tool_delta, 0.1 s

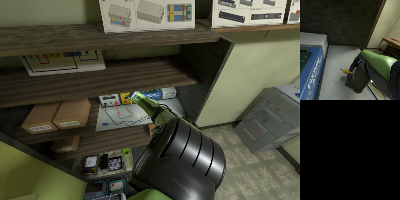R 35 678 598, 18 92 34, 94 -6 -33, 1, tips 18 34 106, 19 56 108, 7 45 63, -11 43 56. Base. Head -63 45. Camera 1649, 0 71 71, 100 0 0

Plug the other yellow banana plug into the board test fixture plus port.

R526488472504504496499t501503499i501496498m500500500r500500501 B500500500 E500500
